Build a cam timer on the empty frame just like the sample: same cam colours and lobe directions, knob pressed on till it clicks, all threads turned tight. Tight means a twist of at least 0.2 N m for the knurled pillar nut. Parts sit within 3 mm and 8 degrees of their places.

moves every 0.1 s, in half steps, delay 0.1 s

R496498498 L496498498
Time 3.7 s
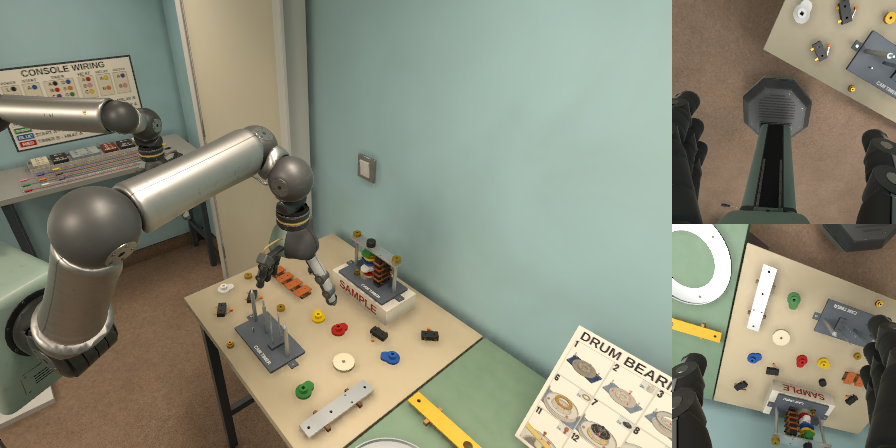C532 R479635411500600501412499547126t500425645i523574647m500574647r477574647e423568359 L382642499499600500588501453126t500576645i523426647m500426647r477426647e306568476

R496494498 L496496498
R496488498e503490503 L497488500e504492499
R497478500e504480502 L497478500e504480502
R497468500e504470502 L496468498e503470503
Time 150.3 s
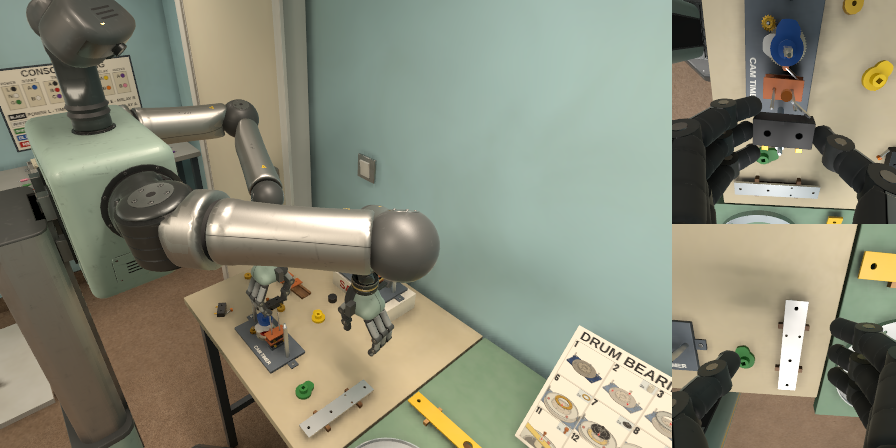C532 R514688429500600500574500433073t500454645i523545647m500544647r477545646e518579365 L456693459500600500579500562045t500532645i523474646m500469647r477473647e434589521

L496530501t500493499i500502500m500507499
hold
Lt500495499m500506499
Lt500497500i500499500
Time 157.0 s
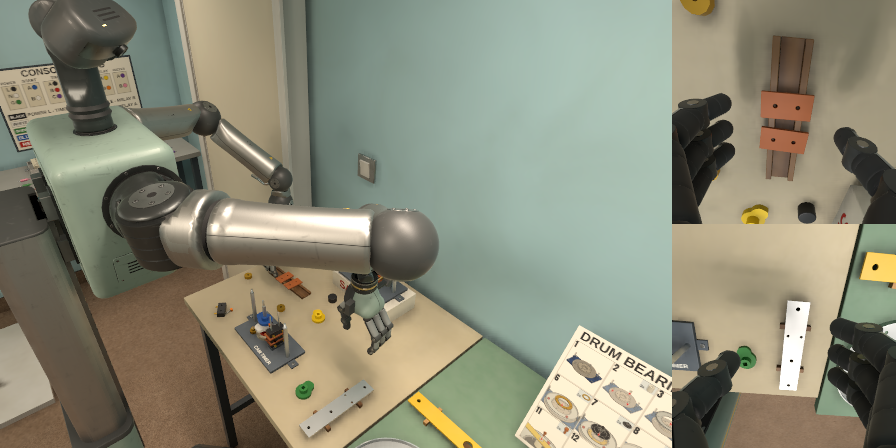C532 R514688429500600500574500433073t500454645i523545647m500544647r477545646e518579365 L454720535497600498574503568083t500551645i523450647m500450646r477450647e401599551

L499506499
hold
hold
hold
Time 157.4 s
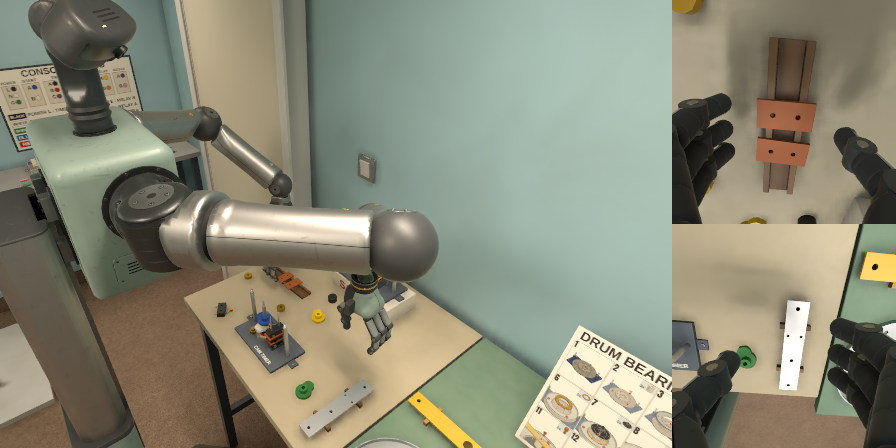C532 R514688429500600500574500433073t500454645i523545647m500544647r477545646e518579365 L454722535498600498574503568083t500551645i523450647m500450646r477450647e401600551

hold
L499498499
hold
L499498499500498500500
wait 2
L496524501500502500500t500497500i500502500m500502500r500502500
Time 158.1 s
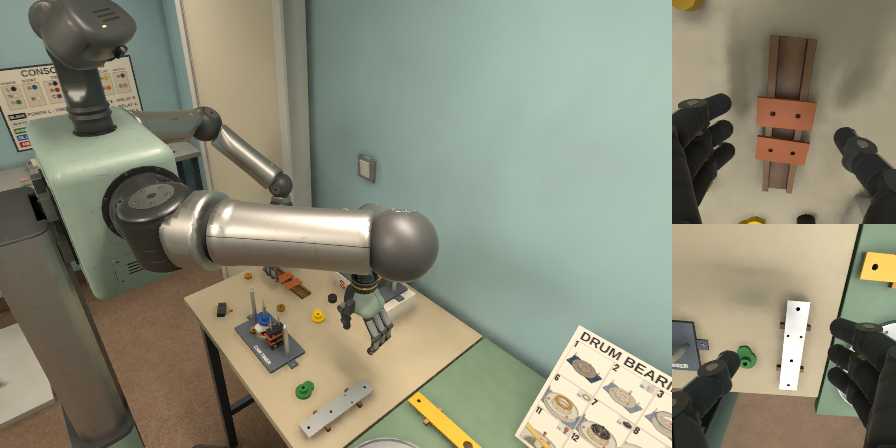C532 R514688429500600500574500433073t500454645i523545647m500544647r477545646e518579365 L454722534498600498573503568083t500551645i523450647m500450646r477450647e401600550

L493544501t500494500i500505500m500506500r500505500
L494540500500502500500t500491500i500509500m500509500r500509500
L499526501t500490500i500511500m500511500r500511500
L497514500t500492500i500512500m500511500r500511500
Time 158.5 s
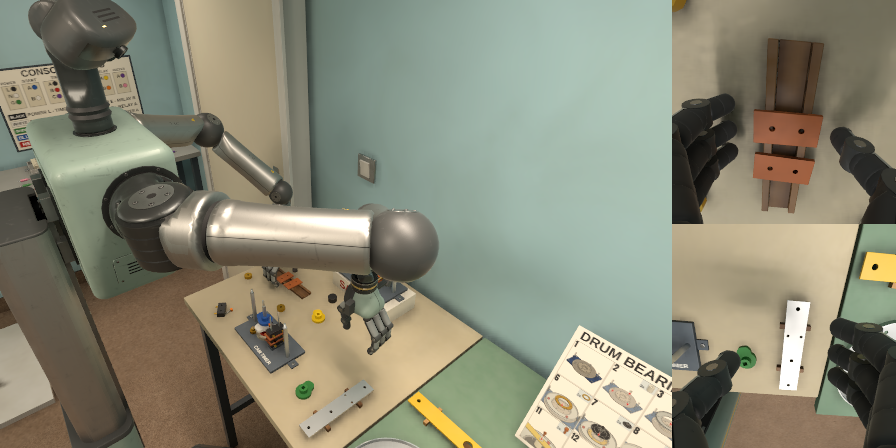C532 R514688429500600500574500433073t500454645i523545647m500544647r477545646e518579365 L454730535497600498574503567071t500546645i523456647m500456646r477456647e403605548

Lt500494500i500510500m500505500r500506500
Li500505500m500505500r500505500
Lt500495500i500504500m500504500r500504500
Lt500495500i500502500m500504500r500504500
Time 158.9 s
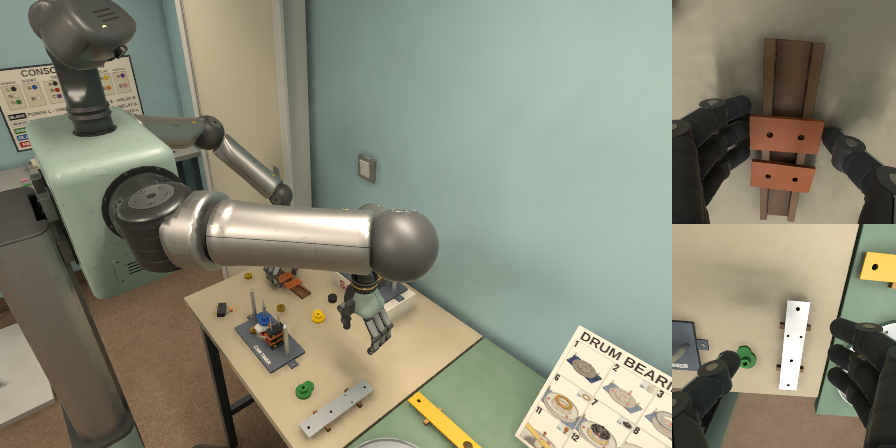C532 R514688429500600500574500433073t500454645i523545647m500544647r477545646e518579365 L454731535498600498574503567058t500540645i523466647m500464647r477465647e403606548

Lt500495500
Lt500498500m500501500r500501500
Lt500495500i500502500m500503500r500502500
hold
Lt500494499i500503499m500504499
Lr500502499
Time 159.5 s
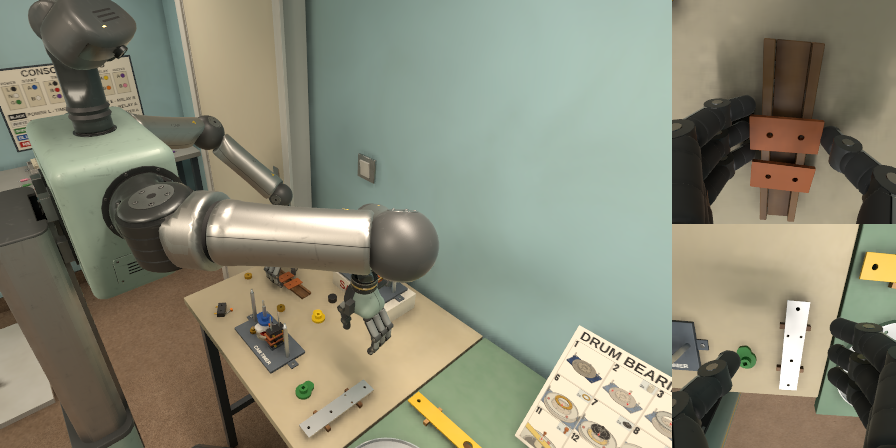C532 R514688429500600500574500433073t500454645i523545647m500544647r477545646e518579365 L454731535498600499574503567055t500538645i523469646m500466647r477469647e403606548

Lm500505499
L497496500
L497474497i500501500r500501500
L499448496
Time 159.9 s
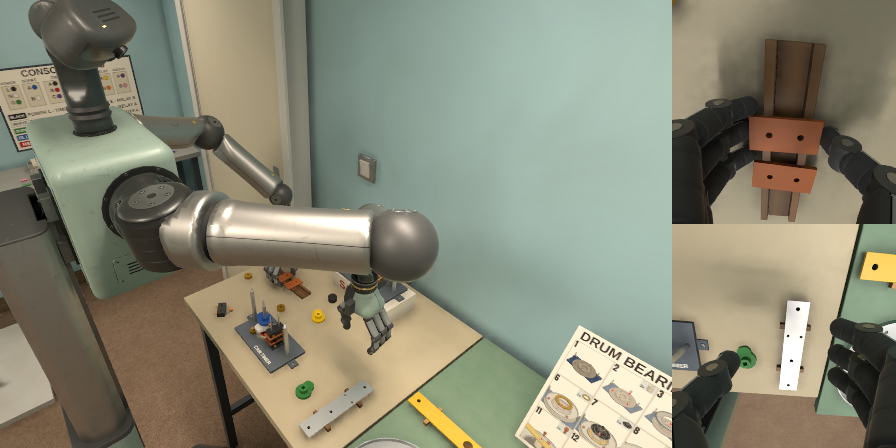C532 R514688429500600500574500433073t500454645i523545647m500544647r477545646e518579365 L454729534497600498574503567054t500538645i523471646m500466646r477470646e402604549

L499426487
L500412473499502499500e492446515
L499412455e502446509
L498420439499502501500
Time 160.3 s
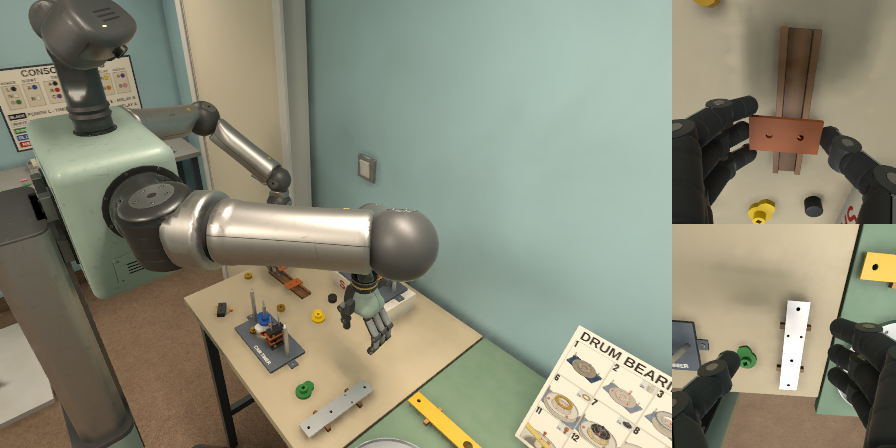C532 R514687429500600500574500433073t500454645i523545647m500544647r477545646e518579365 L454711529498600498575502566054t500538645i523471646m500466646r477470646e400593552

L500432424
L501444415501504501500
L500456408
L500466405499502501500
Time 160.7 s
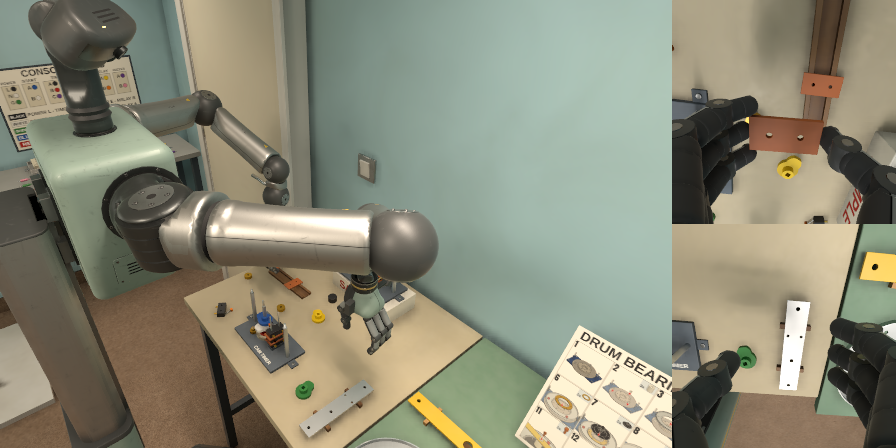C532 R514687429500600500574500433073t500454645i523545647m500544647r477545646e518579365 L454700513498600499576503565054t500538645i523471646m500466646r477470646e403588551

L500472400499502501500
L501480398500504500500
L500488397
L499492398499502501500e557504450
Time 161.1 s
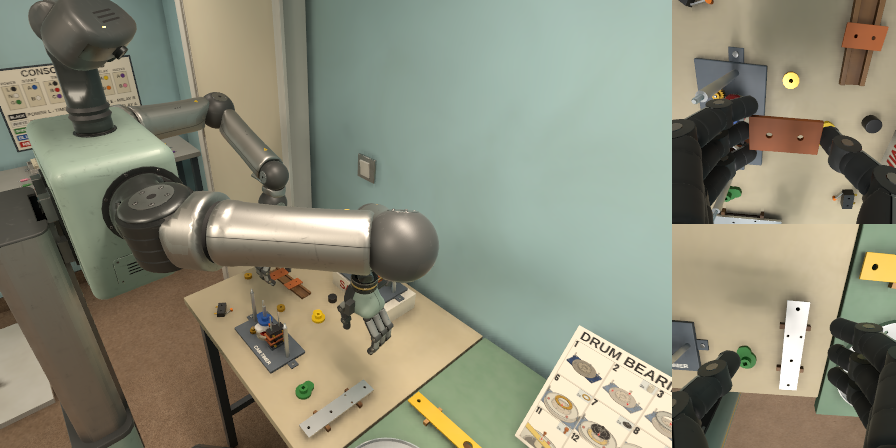C532 R514688429500600500574500433073t500454645i523545647m500544647r477545646e518579365 L455694489498600499577503563054t500538645i523471646m500466646r477470646e416589542

L499496398499502501500
L499500398499504499500
L498504404
L498510415
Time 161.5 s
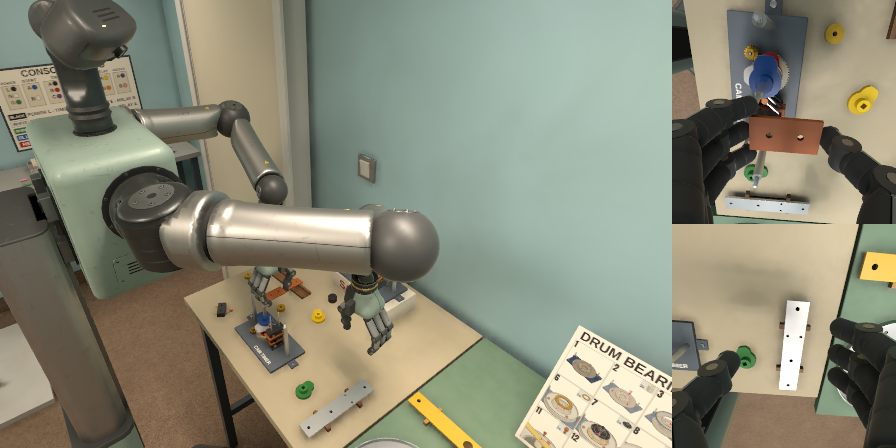C532 R514688429500600500574500433073t500454645i523545647m500544647r477545646e518579365 L455694467498600498579503562054t500538645i523471646m500466646r477470646e429592529

L497524449
L497532481
L496524498
hold
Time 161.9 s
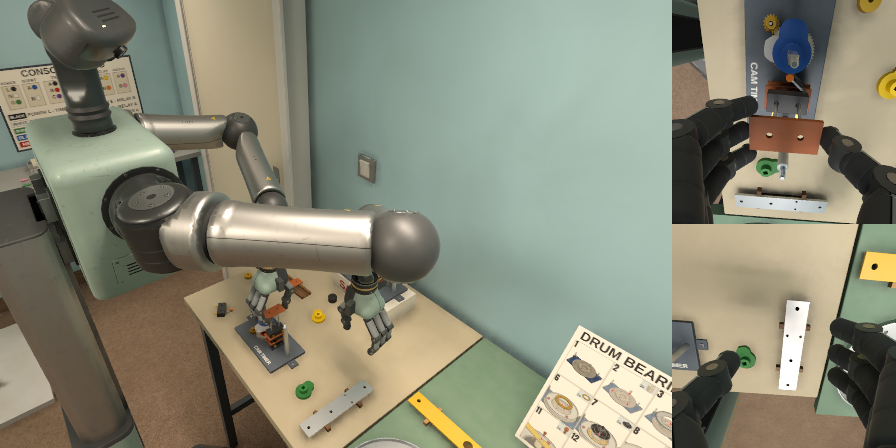C532 R514688429500600500574500433073t500454645i523545647m500544647r477545646e518579365 L455700460497600498579503562054t500538645i523471646m500466646r477470646e432596523

hold
hold
L499498499
L500500500501502501500
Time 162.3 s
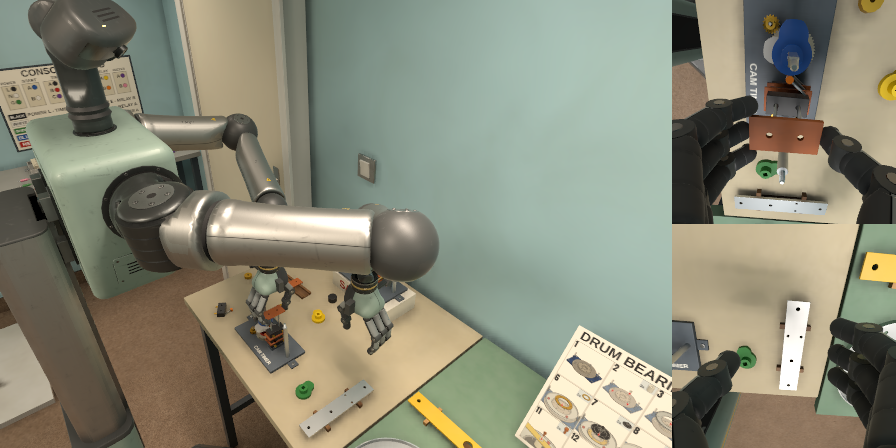C532 R514688429500600500574500433073t500454645i523545647m500544647r477545646e518579365 L455700460498600498579503562054t500538645i523471646m500466646r477470646e432597523

hold
L499504501
L499508501
L497510500
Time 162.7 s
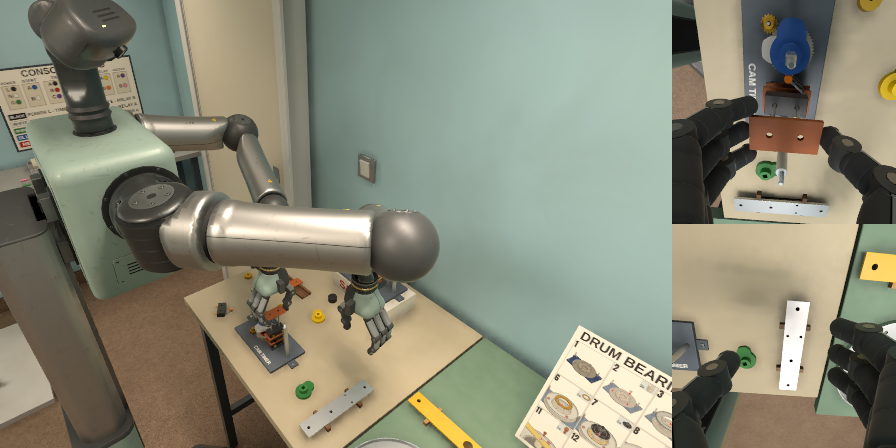C532 R514688429500600500574500433073t500454645i523545647m500544647r477545646e518579365 L455701460497600498579504561054t500538645i523471646m500466646r477470646e432597522

L496510501
hold
hold
hold
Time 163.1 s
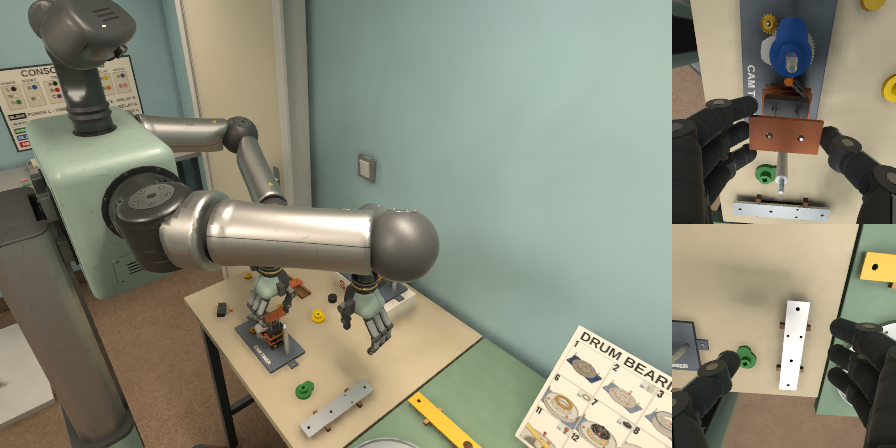C532 R514688429500600500574500433073t500454645i523545647m500544647r477545646e518579365 L455703460497600498579504561054t500538645i523471646m500466646r477470646e432598522

hold
hold
L496498501
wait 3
L497514500
L499532501
L496540501
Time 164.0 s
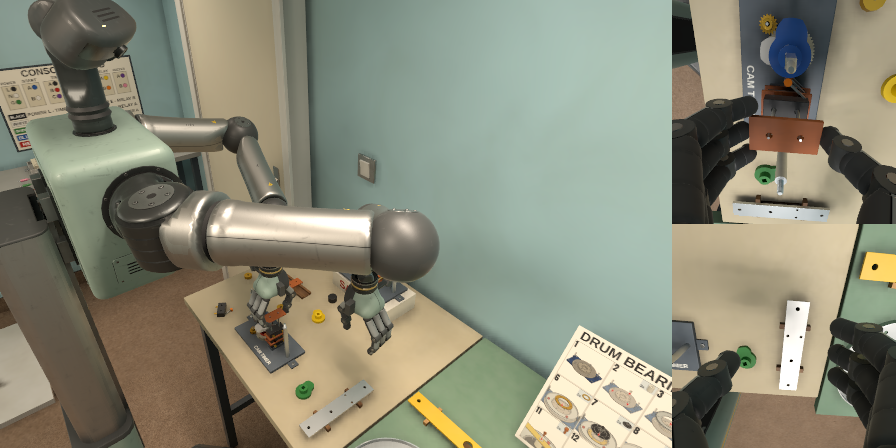C532 R514688429500600500574500433073t500454645i523545647m500544647r477545646e518579365 L455705460497600498579503561054t500538645i523471646m500466646r477470646e432600521

L496540501
L496534501
L497524500
L496512501
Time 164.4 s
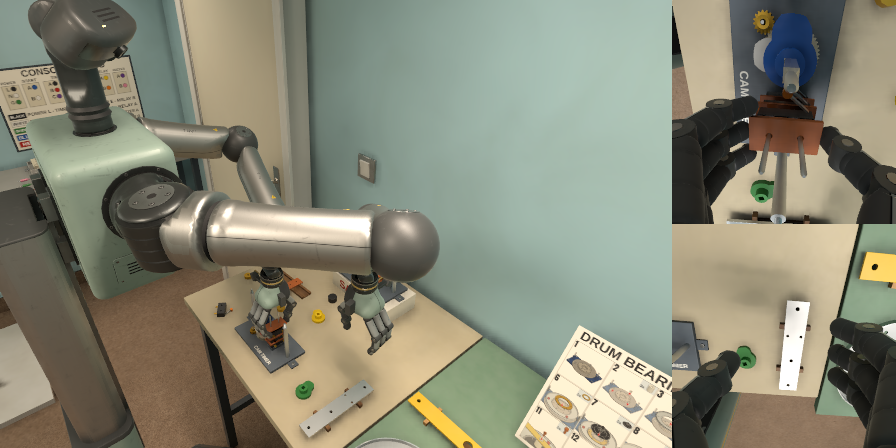C532 R514688429500600500574500433073t500454645i523545647m500544647r477545646e518579365 L455713460497600498579504561054t500538645i523471646m500466646r477470646e432605520

hold
hold
L497498500r500500501
L497496500t500499500m500502500r500500501
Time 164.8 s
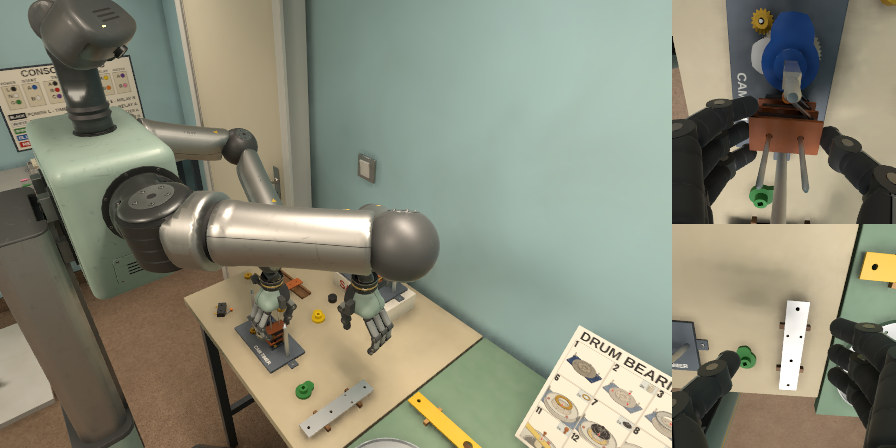C532 R514688429500600500574500433073t500454645i523545647m500544647r477545646e518579365 L455714460497600498579504561054t500538645i523471646m500466646r477470646e432606520

L497494500t500501500i500499500m500499500r500500499
L497494500r500499499
L497490500t500501500i500498500m500499500
L497486500t500501500i500498500m500499500r500498500
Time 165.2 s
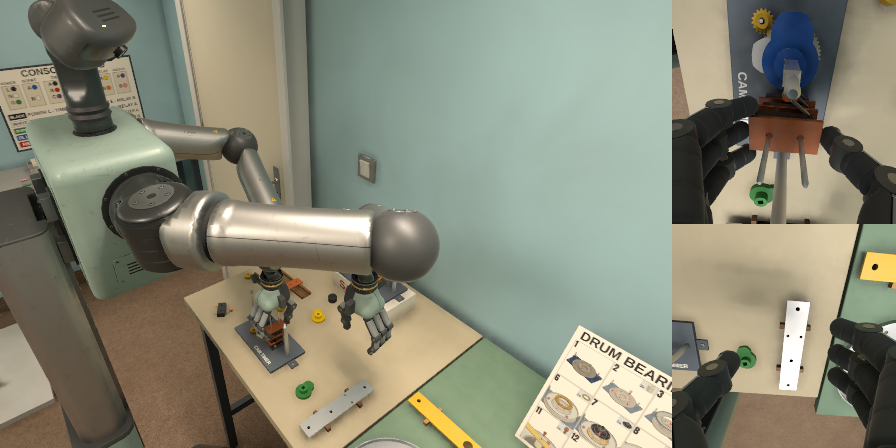C532 R514688429500600500574500433073t500454645i523545647m500544647r477545646e518579365 L455713460497600498579503561057t500539645i523470646m500464647r477469646e432605520

L497482500t500503500i500496500m500497500r500496500
L497480500t500507500i500489500m500493500r500489500
L499486501500498500500t500506500i500489500m500494500
Lt500503500
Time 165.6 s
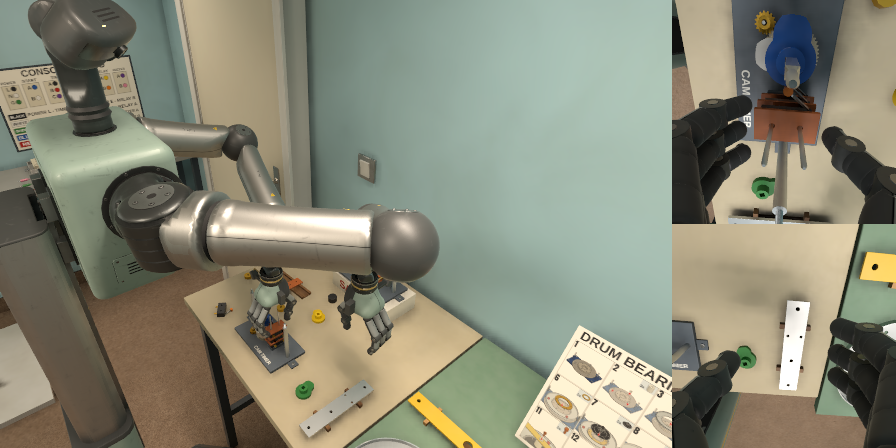C532 R514688429500600500574500433073t500454645i523545647m500544647r477545646e518579365 L455710460497600498579504561067t500543645i523462646m500459647r477461646e432603521

Lm500499500
Li500499501
L497496500t500498500i500502501m500502500r500502501
L496476498t500494500i500505500m500505500r500505500e504480502
L499452501500502500500t500495500i500505500r500505500
